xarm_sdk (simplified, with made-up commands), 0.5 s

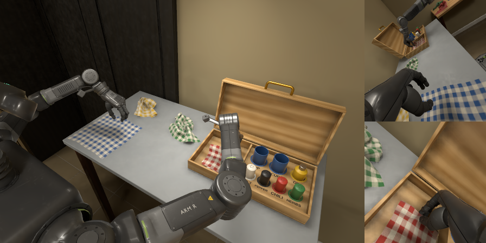R 669 -243 40, -15 0 -99, 99 0 -15, 0, tips 14 36 125, 23 49 125, 6 51 126, -10 43 56, -22 42 51. L 507 262 122, 0 0 -100, -26 96 0, 34, tips 15 -23 124, 23 -71 125, 6 -72 125, -10 -40 66, -21 -39 59. Base. Camera 0 -440 724, 66 43 -62, 54 -84 -1
right.set_servo_cartesian([669.3, -243.4, 39.5, -171.3, 0.0, 90.0])
right.set_gripper_position(0)
right.move_thumb(14.0, 35.9, 125.2)
right.move_index(23.1, 49.3, 125.4)
right.move_middle(6.4, 51.4, 126.1)
right.move_ring(-10.0, 43.2, 55.8)
right.move_little(-21.8, 41.7, 50.6)
left.set_servo_cartesian([506.6, 261.6, 122.0, -180.0, -0.2, -164.8])
left.set_gripper_position(298)
left.move_thumb(14.8, -22.7, 124.0)
left.move_index(23.4, -71.1, 124.9)
left.move_middle(6.3, -71.5, 125.4)
left.move_ring(-9.8, -40.0, 66.2)
left.move_little(-21.0, -39.5, 59.0)
base.move(0.0, 0.0, 0.0)

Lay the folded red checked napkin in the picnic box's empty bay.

right.set_servo_cartesian([683.4, -242.8, 27.0, -170.1, 0.1, 90.1])
right.move_thumb(16.2, 54.5, 119.0)
right.move_index(21.8, 42.8, 123.2)
right.move_middle(5.4, 43.4, 122.2)
right.move_ring(-10.1, 43.4, 55.7)
right.move_little(-21.4, 41.8, 50.5)
left.set_servo_cartesian([506.7, 261.8, 122.0, -179.9, -0.2, -164.8])
left.set_gripper_position(299)
left.move_thumb(14.9, -22.6, 124.0)
left.move_index(23.4, -70.6, 125.0)
left.move_ring(-9.9, -40.0, 66.0)
left.move_little(-21.4, -39.7, 58.5)
base.move(0.1, 0.0, 0.0)
